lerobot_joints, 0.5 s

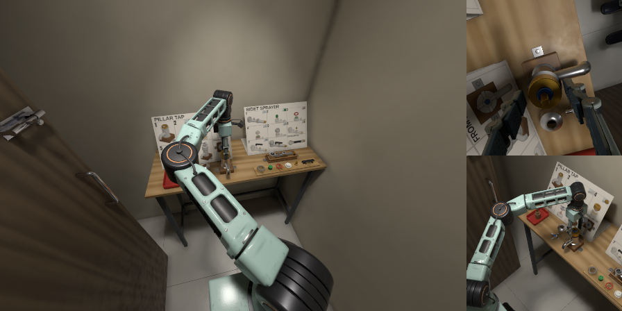R joints -39 79 -93 71 -100 -96 59, 634 33 138, 0 1 -100, -100 3 0, 60. Torso joints 370. Base. Camera 2 118 673, 73 -15 -67, -20 -98 0
{"j1.pos": -38.7, "j2.pos": 78.8, "j3.pos": -92.6, "j4.pos": 71.4, "j5.pos": -99.7, "j6.pos": -96.4, "j7.pos": 58.6, "grip.pos": 43, "t1.pos": 369.8, "forward.pos": 0.0, "left.pos": 0.0, "turn_left.pos": 0.0}

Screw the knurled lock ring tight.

{"j1.pos": -38.9, "j2.pos": 76.9, "j3.pos": -90.1, "j4.pos": 71.4, "j5.pos": -102.5, "j6.pos": -94.5, "j7.pos": -3.9, "grip.pos": 43, "t1.pos": 369.4, "forward.pos": 0.1, "left.pos": 0.1, "turn_left.pos": 0.0}
